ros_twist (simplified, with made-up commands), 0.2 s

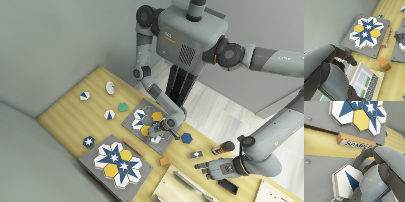R 448 116 936, -2 0 -100, 79 -62 -2, 42, tips 16 5 120, 27 83 116, 6 45 64, -14 43 56. L 466 400 1167, 3 -5 -100, -77 64 -5, 53, tips 17 0 124, 28 -94 125, 6 -44 75, -13 -40 67. Base. Camera 649 210 1845, -39 -26 -89, -60 80 3

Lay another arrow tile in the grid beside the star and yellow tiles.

right_twist: {linear: {x: 0.000, y: 0.000, z: 0.000}, angular: {x: 0.00, y: 0.00, z: 0.00}}
right_gripper: {position: 0.027}
right_thumb: {thumb_x: 0.000, thumb_y: -0.016, thumb_z: 0.001}
right_index: {index_x: 0.000, index_y: 0.011, index_z: 0.000}
right_middle: {middle_x: 0.000, middle_y: 0.000, middle_z: 0.000}
right_ring: {ring_x: 0.000, ring_y: 0.000, ring_z: 0.000}
left_twist: {linear: {x: 0.000, y: 0.000, z: 0.000}, angular: {x: 0.00, y: 0.00, z: 0.00}}
left_gripper: {position: 0.052}
left_thumb: {thumb_x: 0.000, thumb_y: 0.000, thumb_z: 0.000}
left_index: {index_x: 0.000, index_y: 0.000, index_z: 0.000}
left_middle: {middle_x: 0.000, middle_y: 0.000, middle_z: 0.000}
left_ring: {ring_x: 0.000, ring_y: 0.000, ring_z: 0.000}
cmd_vel: {linear: {x: 0.000, y: 0.000}, angular: {z: 0.00}}
